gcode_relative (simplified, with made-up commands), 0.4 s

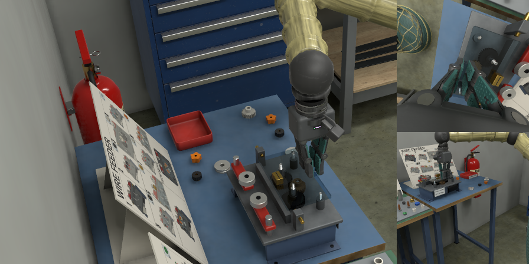R 743 -143 136, 0 1 -100, 96 -28 0, 9. Camera 1400 611 1009, -37 -70 -61, -84 54 -11

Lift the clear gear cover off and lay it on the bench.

G91 G1 X-0.3 Y-1.3 Z25.9 A0.0 B0.0 C0.0 S0.5
